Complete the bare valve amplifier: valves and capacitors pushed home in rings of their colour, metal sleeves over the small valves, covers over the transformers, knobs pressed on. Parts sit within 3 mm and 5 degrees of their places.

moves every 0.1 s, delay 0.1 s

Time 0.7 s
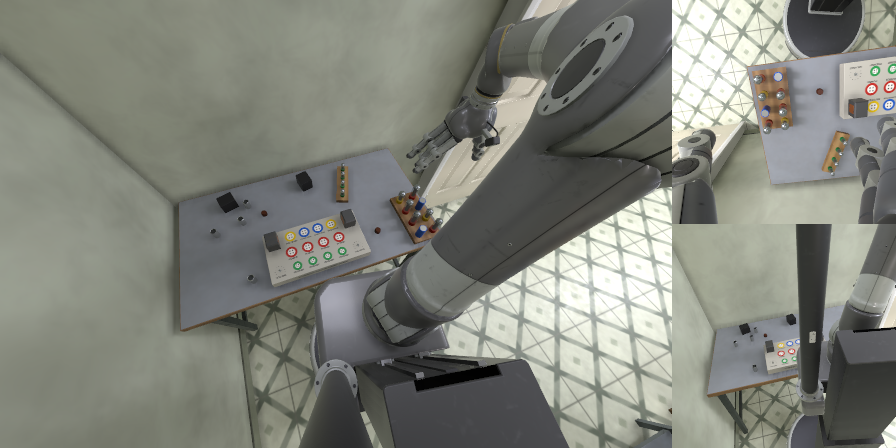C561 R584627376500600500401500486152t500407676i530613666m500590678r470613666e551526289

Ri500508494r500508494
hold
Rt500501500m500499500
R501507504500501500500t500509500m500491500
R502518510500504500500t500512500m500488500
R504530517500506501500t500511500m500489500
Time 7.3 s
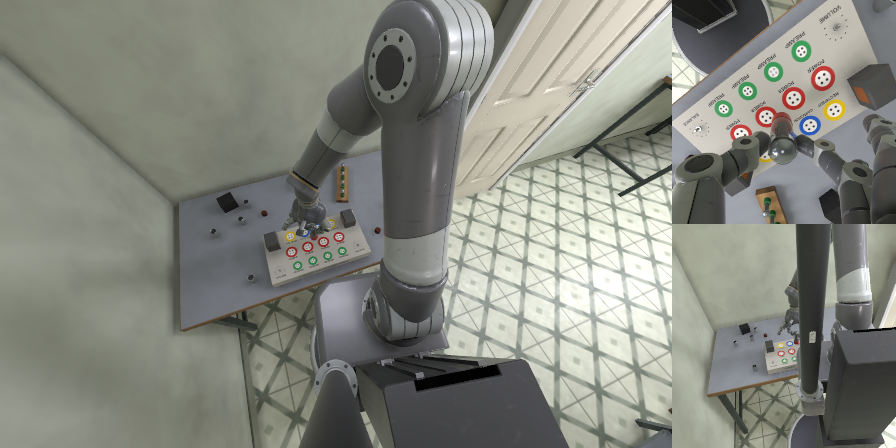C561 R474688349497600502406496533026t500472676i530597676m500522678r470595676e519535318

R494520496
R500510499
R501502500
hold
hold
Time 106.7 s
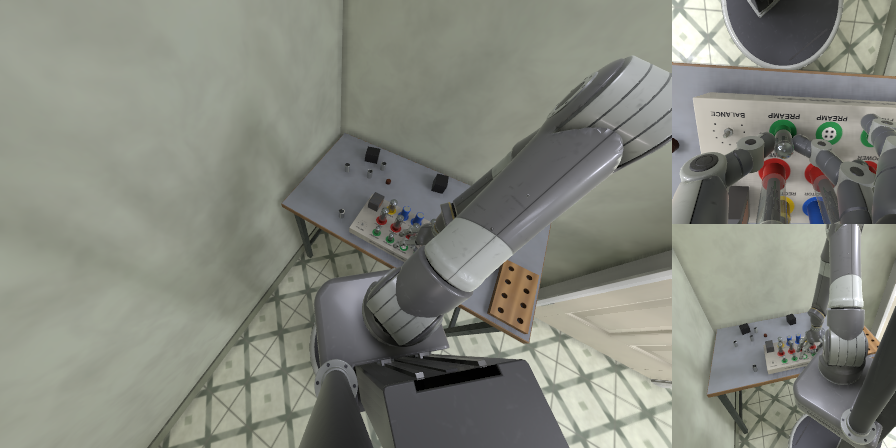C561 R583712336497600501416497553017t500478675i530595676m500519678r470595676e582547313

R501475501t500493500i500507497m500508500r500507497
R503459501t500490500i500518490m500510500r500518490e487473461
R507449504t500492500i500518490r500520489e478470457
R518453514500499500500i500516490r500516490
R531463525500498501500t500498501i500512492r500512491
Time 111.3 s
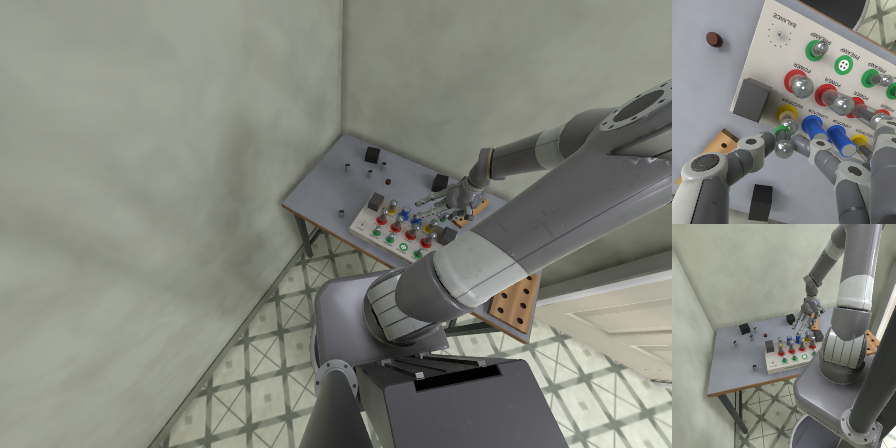C561 R601685360497600502402497520016t500479676i530609669m500518679r470605671e583541297

R446499472499492502500
R451515475499493501500
R459531479500494501500
R473544487
R488548494500498501500
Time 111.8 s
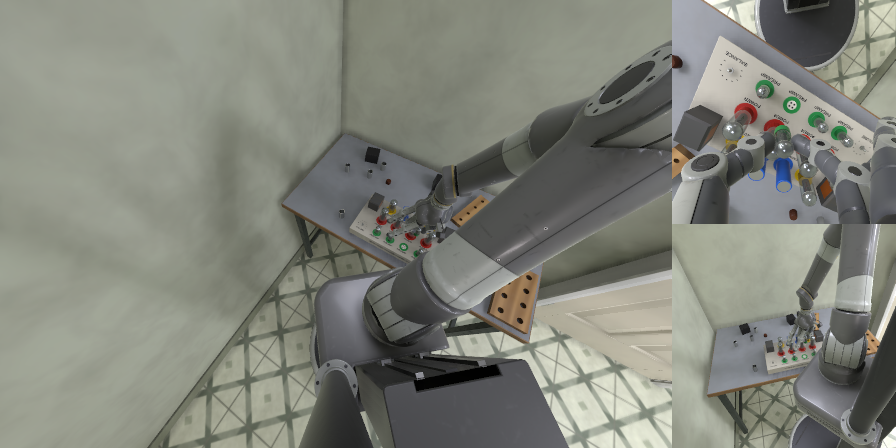C561 R574689346496600501400496506016t500479676i530609669m500518679r470605671e572535297

R496540498
R499527499
R500513499
hold
R500499500500500499500
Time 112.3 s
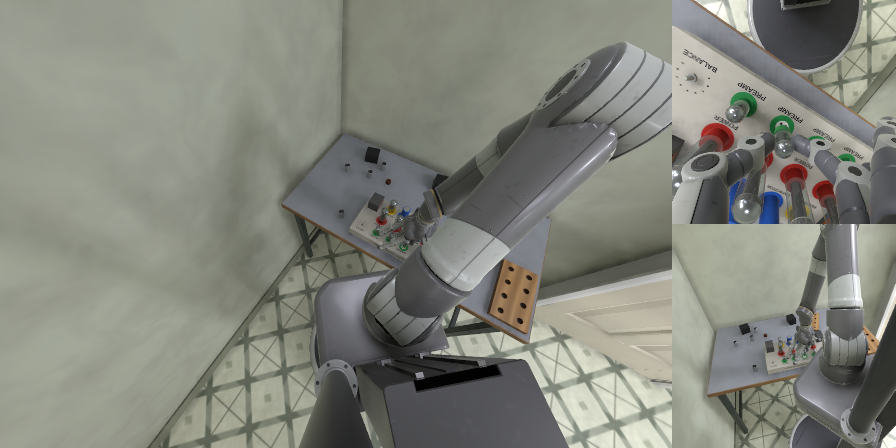C561 R570708344495600500400495505016t500479676i530609669m500518679r470605671e577545314

hold
hold
Rt500507498i500505496m500488495r500501499
R500502501500500501500t500515495m500476490r500502499
R499504502500501502500t500523490i500504497m500464481r500499500
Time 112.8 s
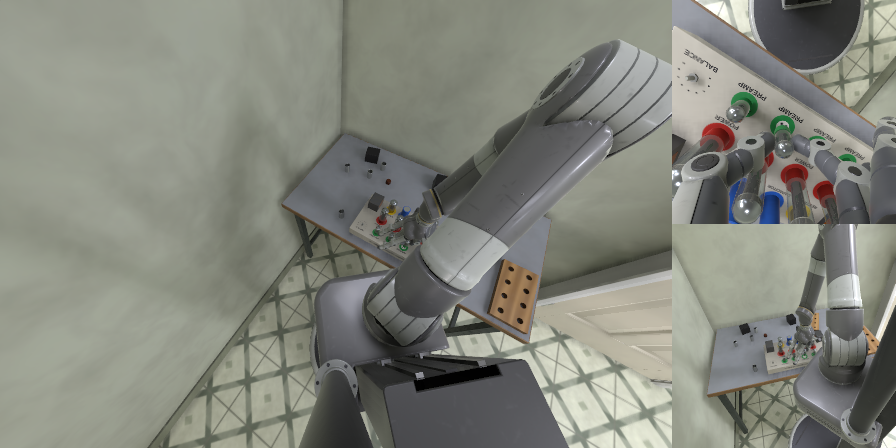C561 R570708345496600500400496505016t500479676i530609669m500518678r470605671e575544315

R500505501t500526488i500502499m500460477r500495503
R500505500t500526488i500501500r500493504
R499505500i500499500r500492504
R500506500i500498501r500494503
R501506500r500495502
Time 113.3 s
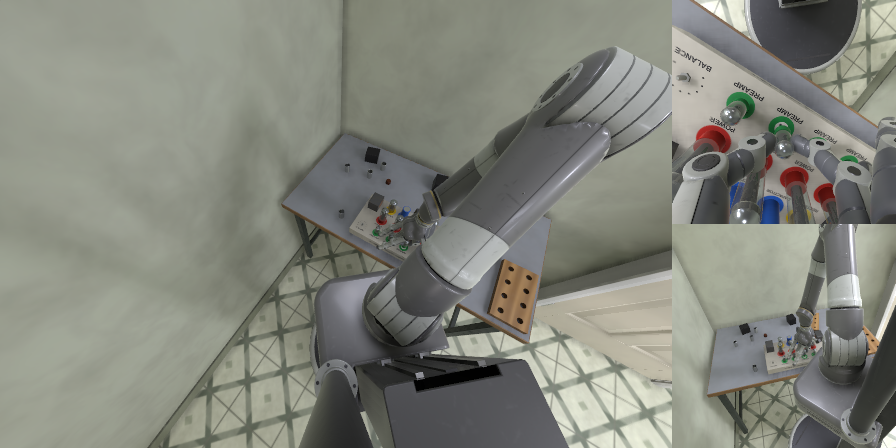C561 R570710345494600500400494506013t500480675i530609669m500517678r470600674e578547316

R500507500
R499508500
R499510500
R500511500
hold
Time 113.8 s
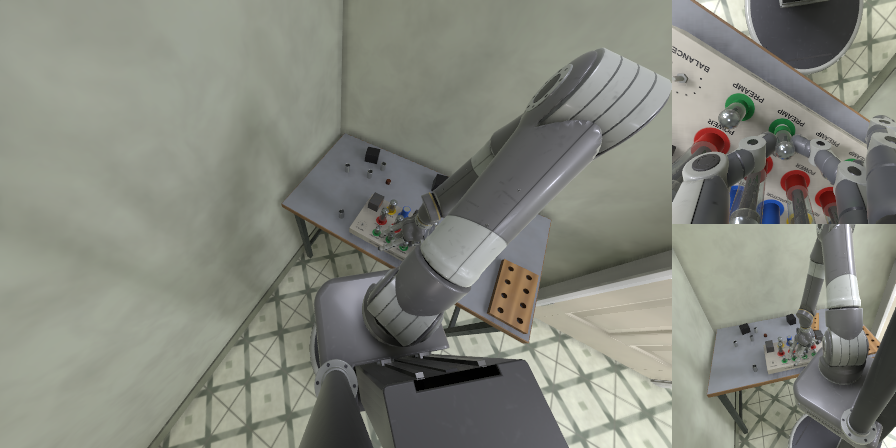C561 R570712345494600500400494505013t500481675i530604673m500517678r470595676e577548319

hold
R499504501t500518493i500503498m500471487
R499502501t500505498i500501499m500491497
R499501501t500499500i500501500m500501500
R499500501t500498500m500502500
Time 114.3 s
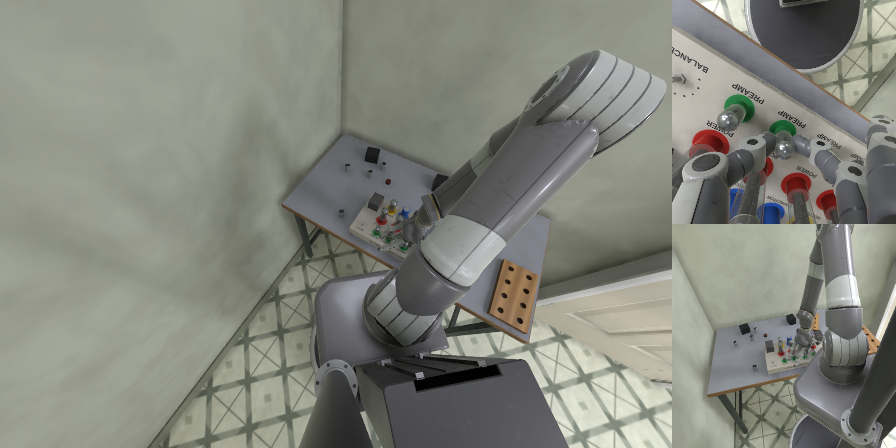C561 R570713345494600500400494505013t500480675i530603673m500517678r470595676e578549319

R499495501t500497500m500503500
R499488500t500496500i500503498m500504500r500502499
R500478500t500491500i500511492m500509500r500514492
R500472500t500491500i500513491r500517491
R500473499t500494500i500516488r500521487
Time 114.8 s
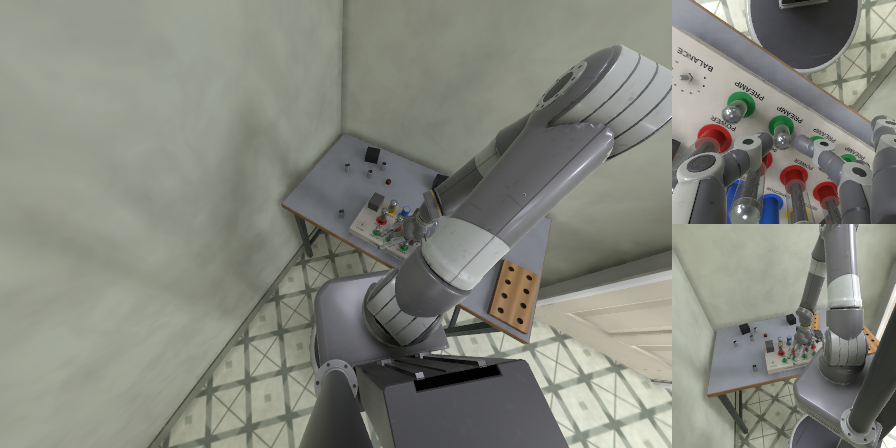C561 R569709345494600500400494506022t500476675i530605672m500522678r470596675e577545313

R500478499i500512491r500517489
R500488500i500508493r500512491
Rr500507494
Ri500502498r500504497
Ri500505496
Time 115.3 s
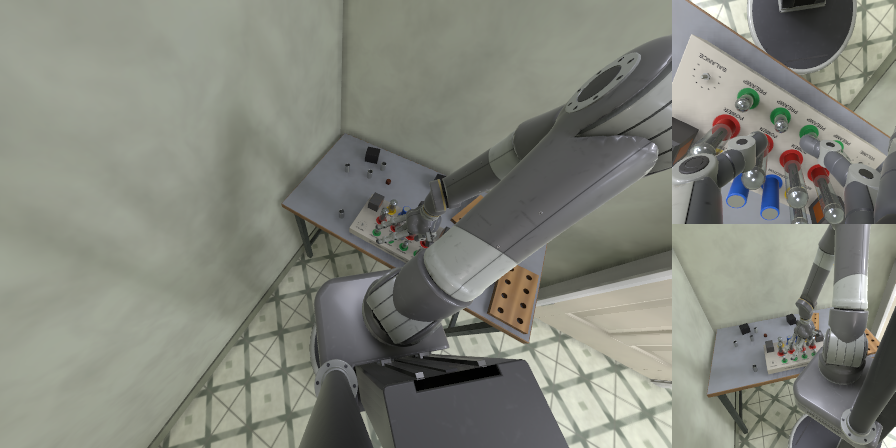C561 R570698345494600500400494506036t500469675i530621660m500529678r470622659e576539304

R500498500t500496500m500504500
R500487501i500503497
R499476504m500504500
R498472521501500500500
R497476541e498500499
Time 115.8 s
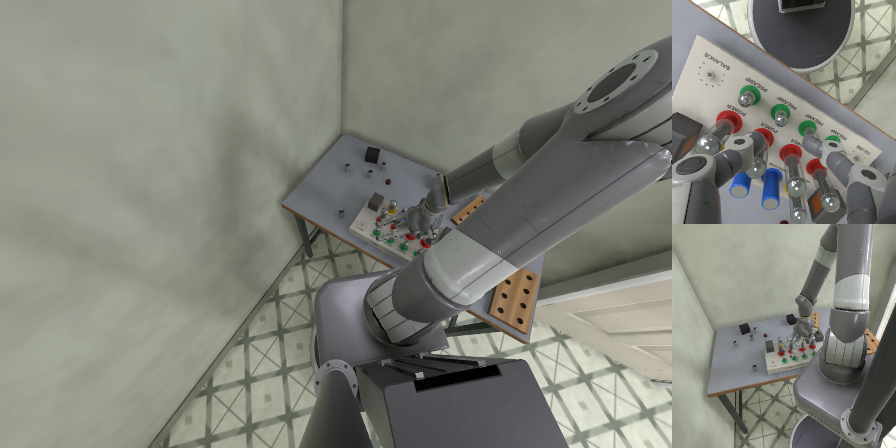C561 R569693346494600500400494506043t500466675i530625657m500532678r470625657e573536299

R497489554501501500500e507510517
R497501560502501500500
R496509562502501500500
R495514561503501500500
R495516560
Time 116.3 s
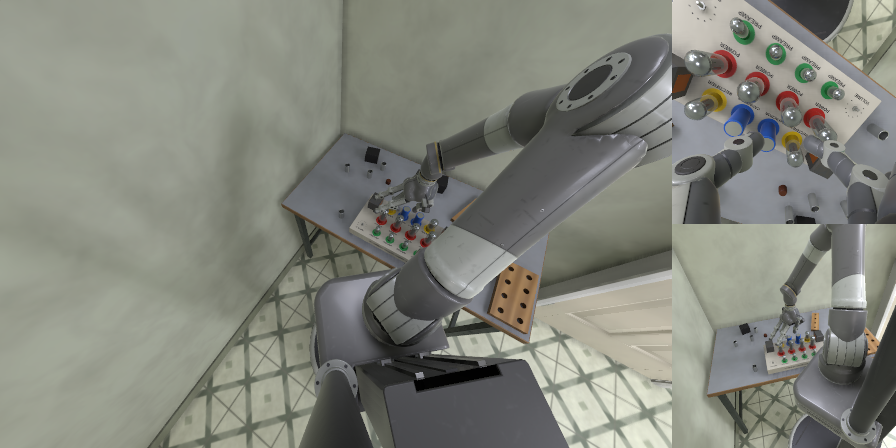C561 R568688375495600503400494507045t500465675i530625657m500533678r470625657e576542310

R496516560503500499500
R497517560504501499500
R496517560504501499500
R497517559
R496517559503500499500
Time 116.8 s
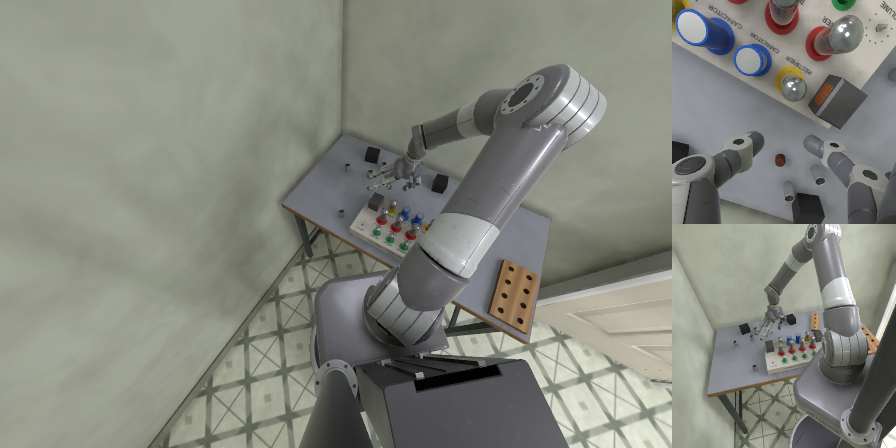C561 R566696405495600507400494508045t500465675i530625657m500533678r470625657e578560332

R496517560504501499500
R496517560504501499500
R497517558504500499500
R497518556
R498517550503501499500
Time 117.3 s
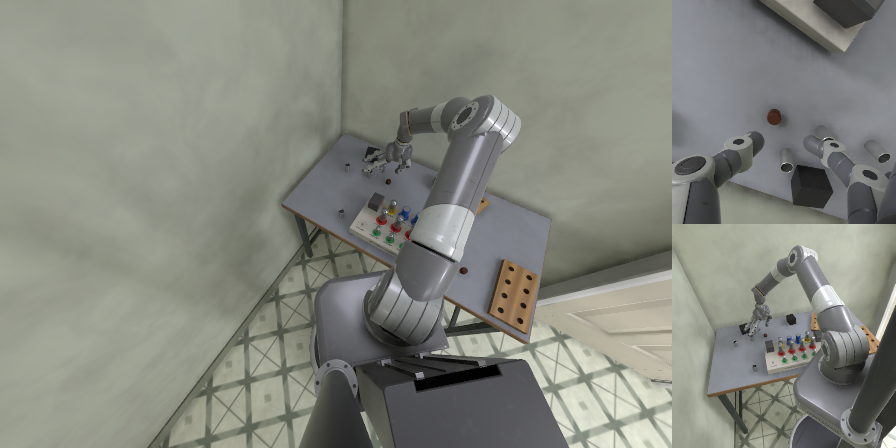C561 R564706441496599511401495509045t500465675i530625657m500533678r470625657e573583351

R498516545503501499500
R498515537503500499500
R498515527503500499500
R500513517
R501507507
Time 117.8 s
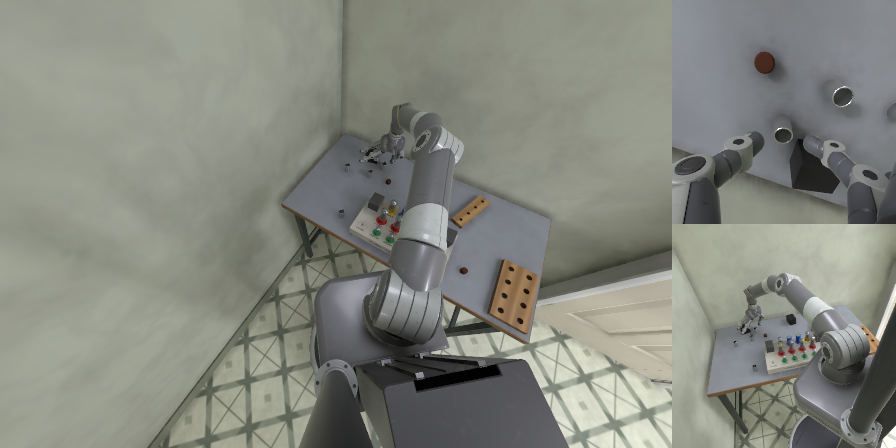C561 R563715463496599514401495509045t500465675i530625657m500533678r470625657e562608362

hold
hold
hold
R500506501t500504500m500495500
R500512501
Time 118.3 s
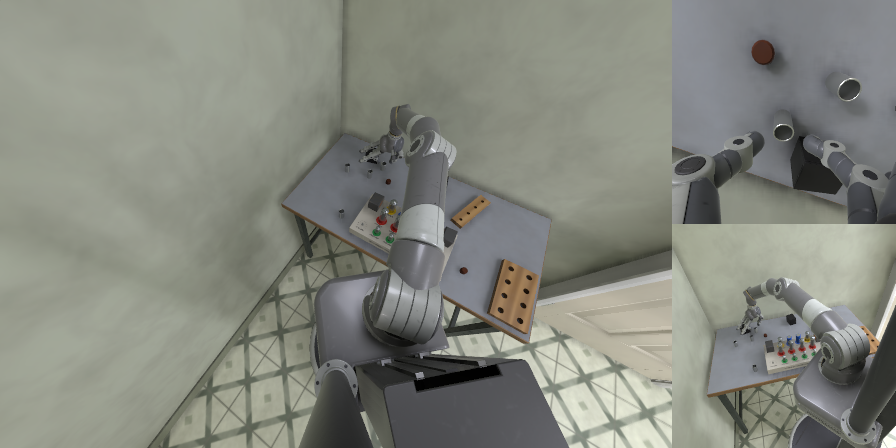C561 R563717465497599515401496509045t500465675i530625657m500533678r470625657e561611363

R500516500m500495500
R500515500t500504501m500495500
R500512500t500504501m500495500
R500506501t500504500m500495500
R500503500t500505500m500495500
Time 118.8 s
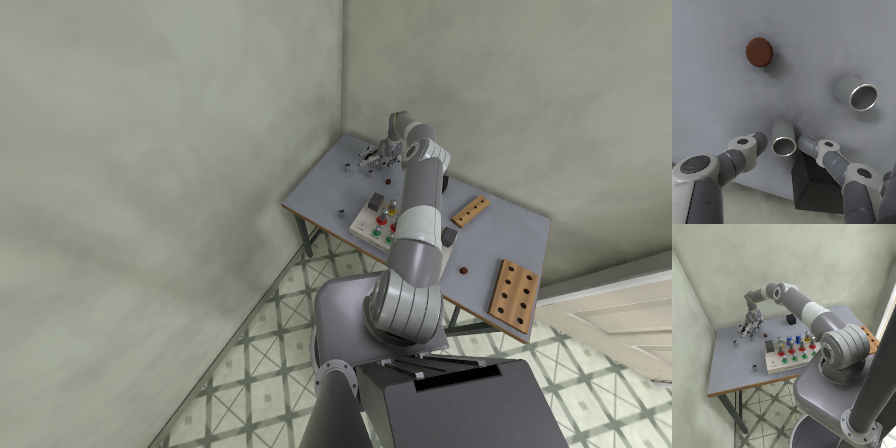C561 R563724465497599515401496509033t500470676i530625657m500526678r470625657e559618364

Rt500505500m500495500
Rt500505500m500495500
Rt500501500m500499500
Rt500503499i500497503m500495498r500497502
R500498499i500493506m500493497r500494505
R500488498t500505498m500492497r500493506
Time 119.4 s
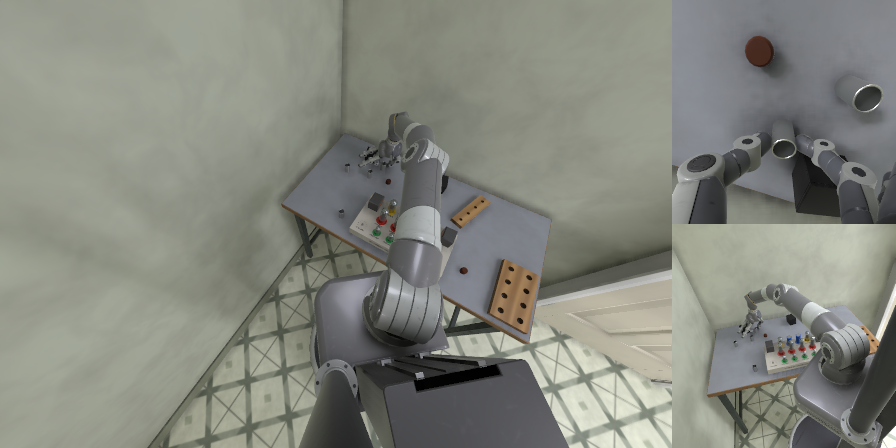C561 R563725465497599515401496509024t500474676i530625657m500522679r470625657e559618364

R499477496500501500500i500492506m500493498r500492506
R497472487500504500500i500492506r500492506e513460491
R495473477500506500500i500492506r500492506e517451487
R495473471500506500500i500492505r500492505
R493474465499508500500
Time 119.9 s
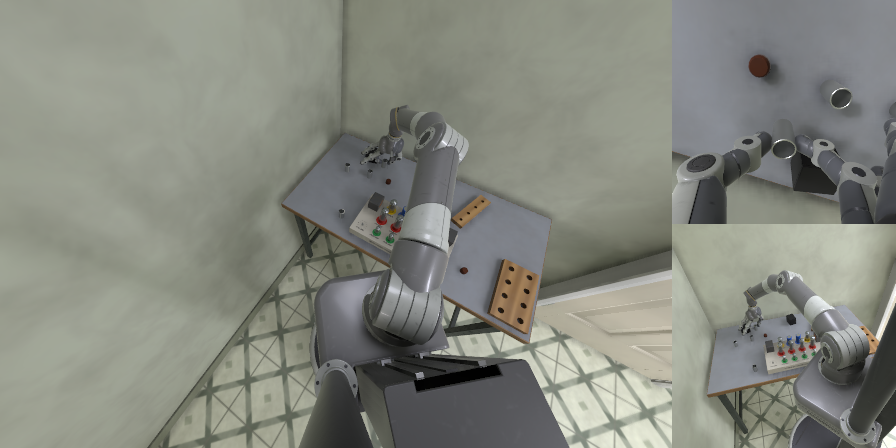C561 R562714460498599516401496515023t500475676i530613666m500521678r470613666e565601360

R492476458499510500500
R491476453499511500500t500504499i500497501r500498501
R490475448499512501500
R489476445499513501500
R490478443499514500500
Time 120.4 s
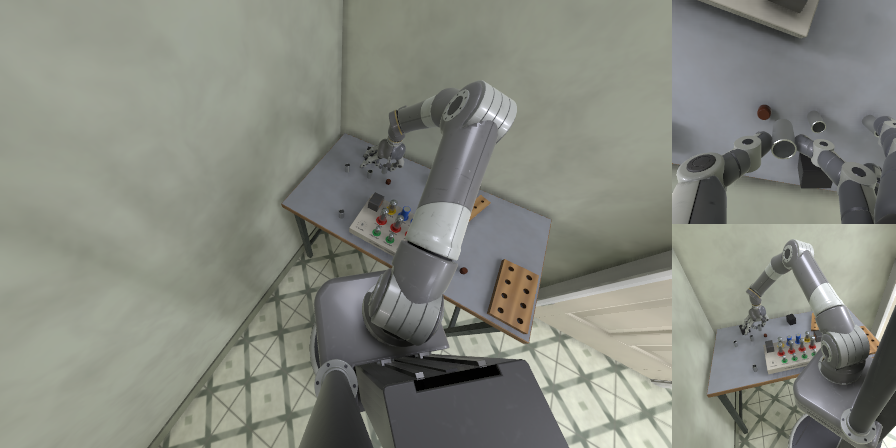C561 R557700436501599517406495533023t500475676i530605670m500521678r470606670e566570347

R489478443498514500500
R488478444498513500500
R488479443499513500500
R489479443499513500500
R489481443498514501500
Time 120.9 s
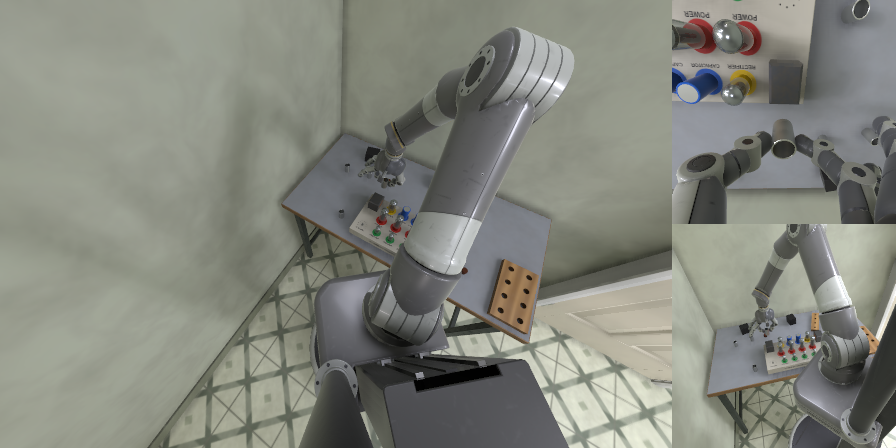C561 R551688404506598516418495557023t500475676i530605670m500521678r470606670e556545328

R488484443498514501500
R488490442499514500500
R488499441499514500500
R490514451498512500500
R494530468498508500500e491506515
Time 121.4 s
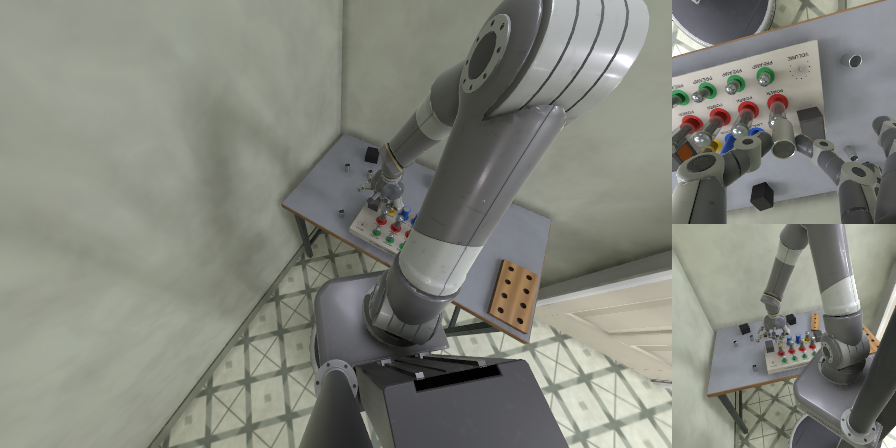C561 R545681372509599514436494577023t500475676i530605670m500521678r470606670e543530308

R496538483499504500500e493514530
R498533493e490515531
R499522498e489512524
R500509500e493506511
R500502500
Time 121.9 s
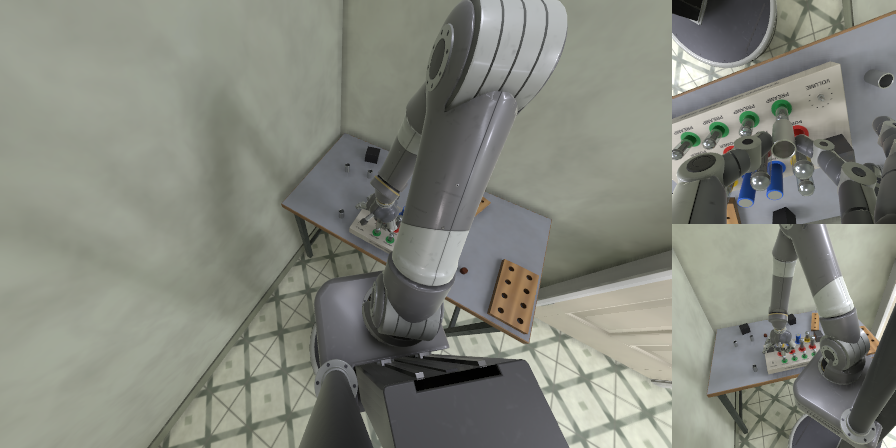C561 R542696362510599512443496582023t500475676i530605670m500521678r470606670e538535320

hold
hold
R501500501t500505498i500501500m500491497
R502502501499500501500t500509498i500499501m500487496r500498502
R501508501t500510497i500496503m500485495r500494503
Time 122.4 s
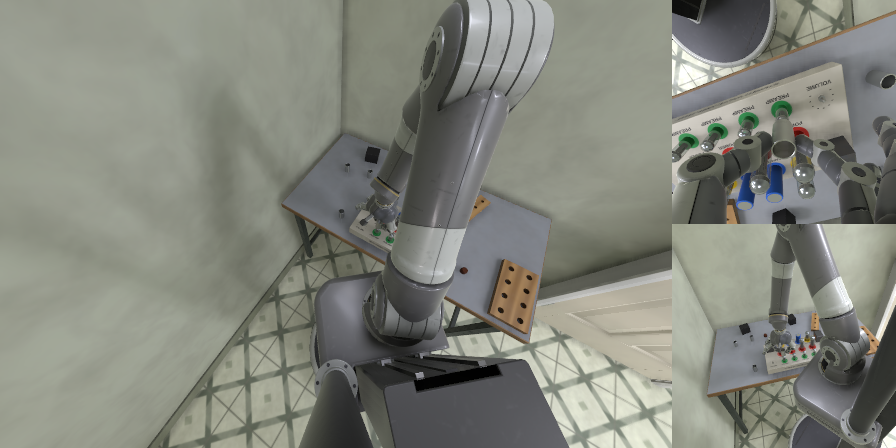C561 R543697362510599512443496582023t500475676i530605670m500521678r470606670e537536320

R501514501i500493504m500485495r500492504
R500517500i500492504r500494503
R500516500r500495502
R500516500i500496502r500496502
R500516500
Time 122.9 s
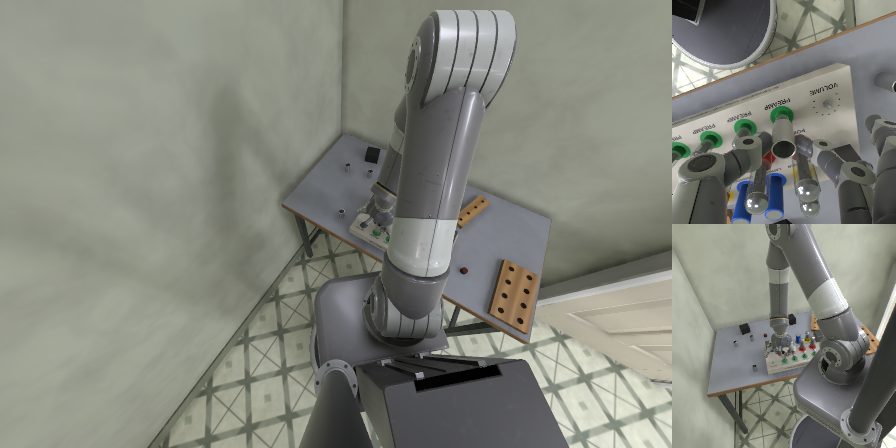C561 R543705362509599511443496582022t500475676i530598675m500520678r470598675e533541328

R500514500
R500510500
R500506500
R500505500
R500503500
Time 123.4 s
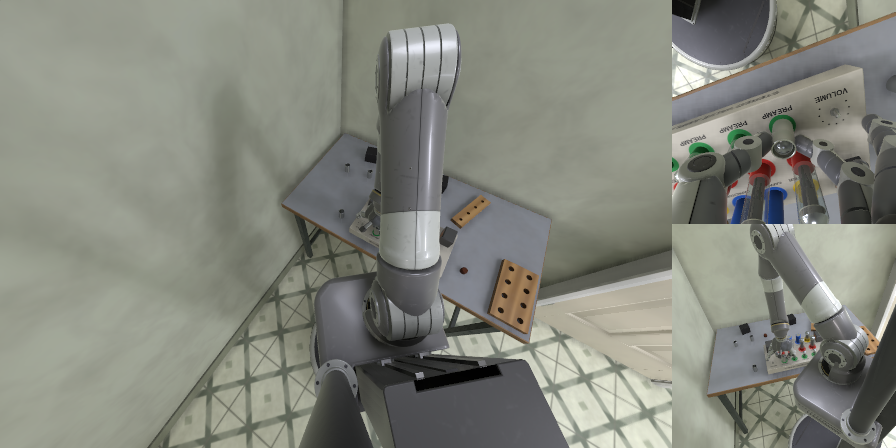C561 R543711362509599511443496582022t500475676i530596676m500520678r470595676e525547335

hold
hold
Rt500507498i500499500m500489496
R500500500t500502499m500496499
R500499500t500499500i500501500m500501500
R500497500t500498500i500501500m500502500
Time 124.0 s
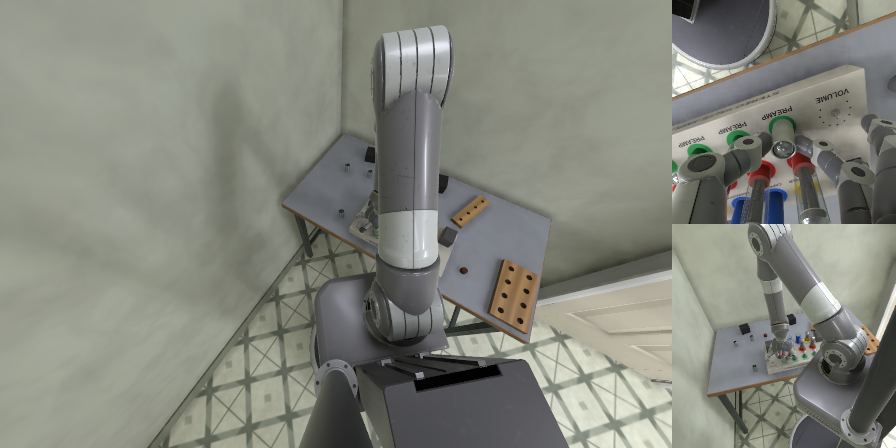C561 R543712362509599512443496582022t500475676i530595676m500521678r470595676e524547336

R499487499t500497500m500503500
R499475500t500496500m500504500
R499469505t500490500i500514492m500510500r500514492
R499469511t500493500i500519489r500517491e531481472
R497471513i500519488r500517490e520484474
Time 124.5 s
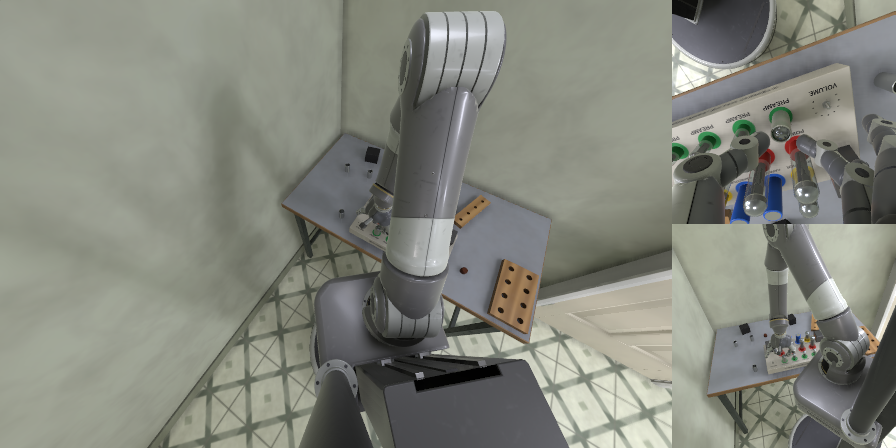C561 R542702363509599512443496582033t500470676i530598675m500526678r470597675e534540327

R494473519499499501500t500498500i500515489r500515490e512489481
R489479537499497501500i500511491r500513490e510499497
R484487555499497501500i500508494r500511492
R483499562499497502500i500505496
R482507562499496502500
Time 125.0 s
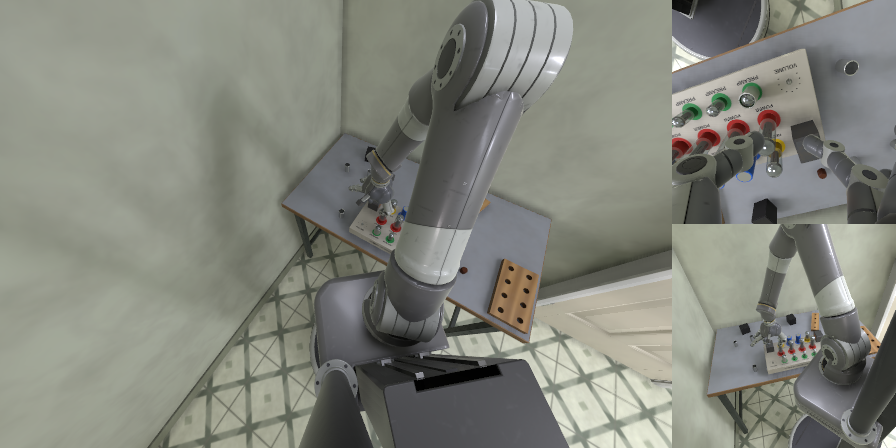C561 R538689380508599511440496580044t500465676i530622659m500533678r470622659e541537322

R483512561499496501500
R482515561500496501500r500502498
R482517561500496502500
R483517561500496502500
R483517561500496501500
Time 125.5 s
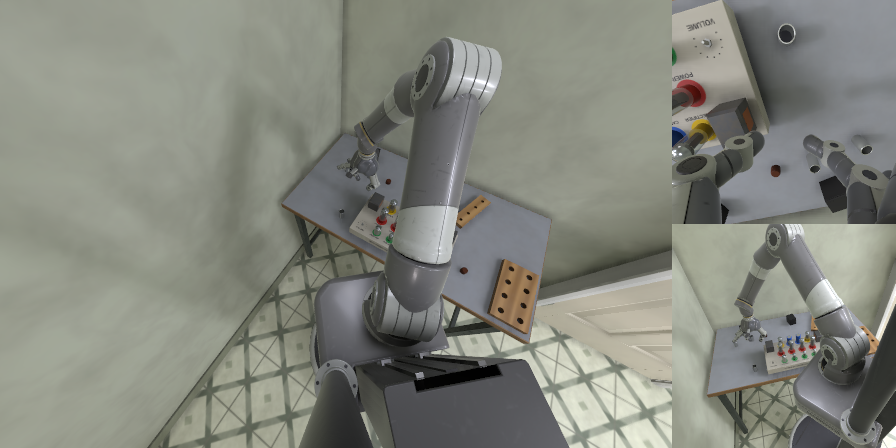C561 R529695411505599509435496576044t500465676i530624657m500533678r470623659e543555343

R483517559501497501500
R484517554501497501500
R487516549501497501500
R489516543501497501500
R491516536501498500500
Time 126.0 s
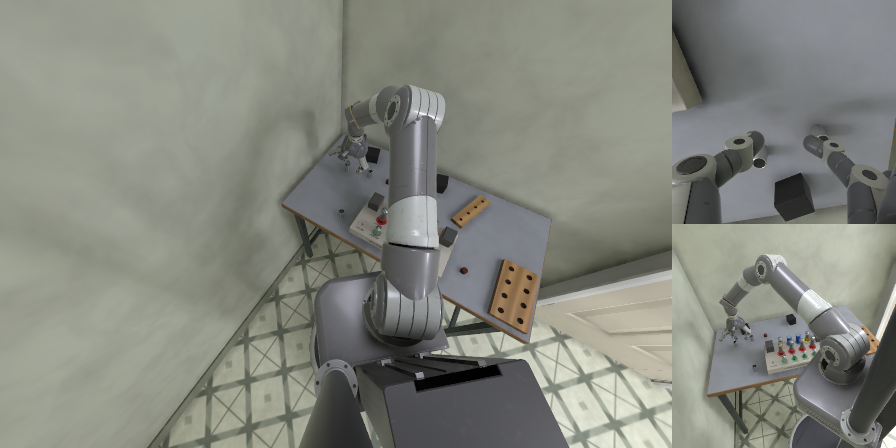C561 R519705445501600507430496571044t500465676i530624657m500533678r470623659e539582360

R491515533501498500500e480545514
R492516528501498500500
R494520519
R498518510501499500500
R499508504
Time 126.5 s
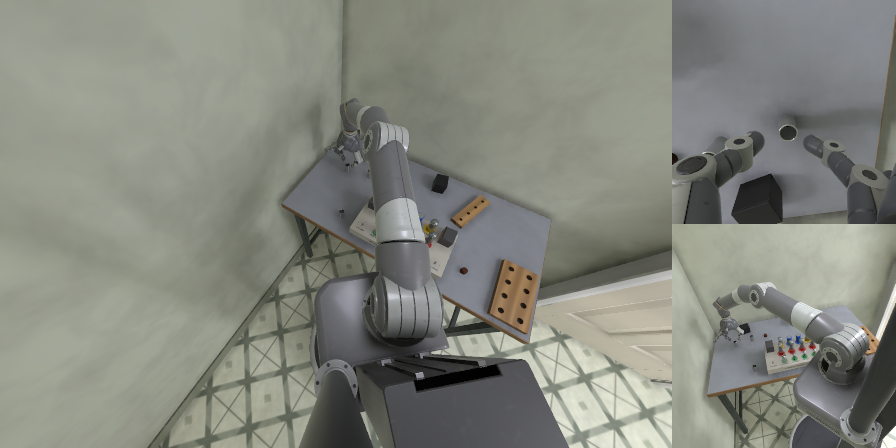C561 R515715461501600506428496569044t500465676i530624657m500533678r470623659e530608367

hold
hold
hold
R500507502t500505500m500495500r500502498
R500513503
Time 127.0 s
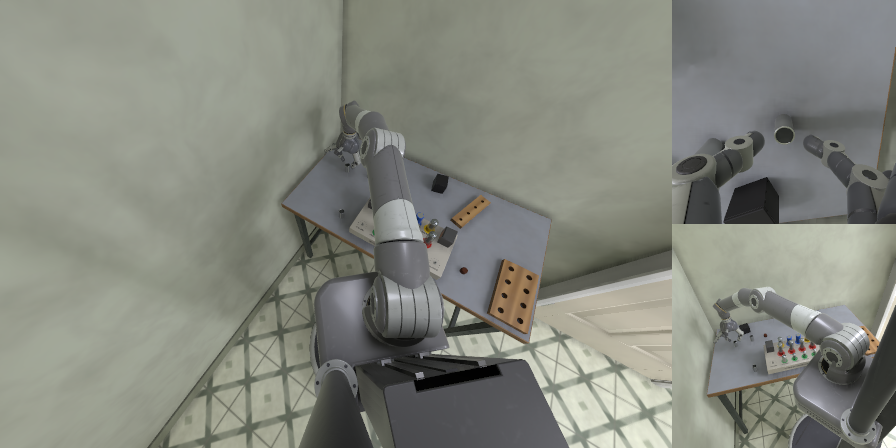C561 R515717463500600506427496568044t500465676i530624657m500533678r470623659e529611368

R500516502t500505500m500495500
R500515501t500505500m500495500
R500511500t500505500m500495500
R500507500t500505500m500495500
Rt500505500m500495500
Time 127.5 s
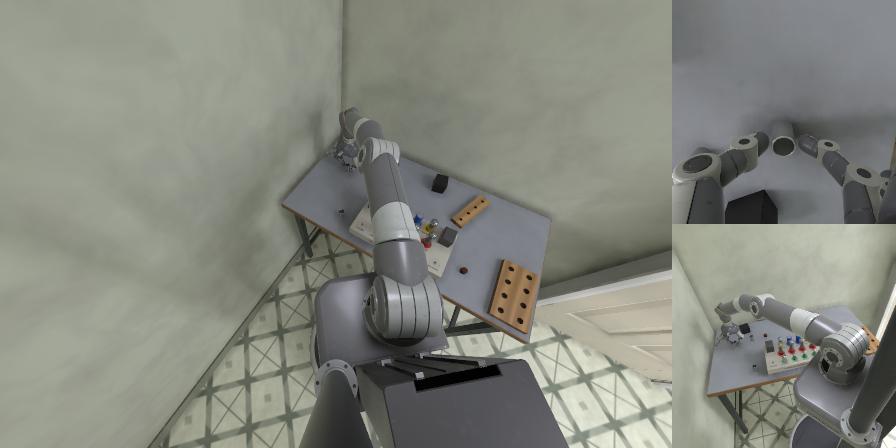C561 R515724463500600506427496568031t500472676i530624657m500526678r470622659e528619368

Rt500505500m500495500
Rt500501500m500498500
R500500500t500502499i500499501m500495498r500502498
Rt500503498i500493506m500493497r500498502
R500498500t500505498m500492497r500496504
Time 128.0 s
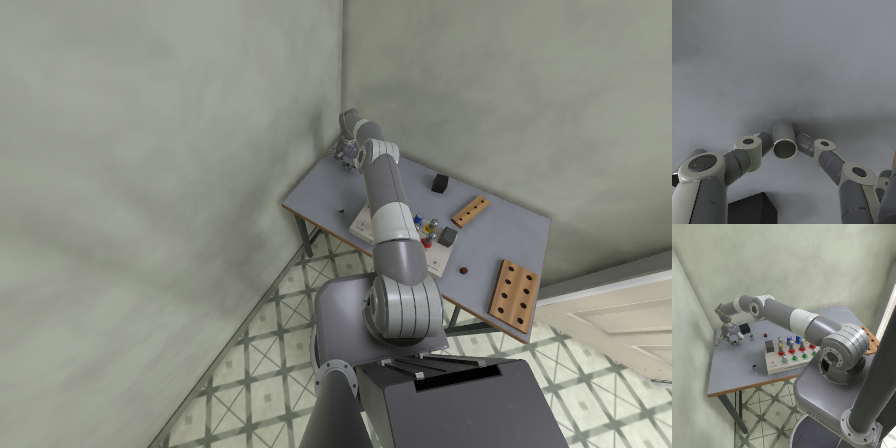C561 R515725464500600507427496568024t500475676i530624657m500523679r470622659e528620368

R501488499i500492506m500494498r500495504
R502477496i500492506r500495504
R505474488500498500500i500492506r500496503
R508475479500496500500i500492505r500496503
R509476475500495500500i500493504
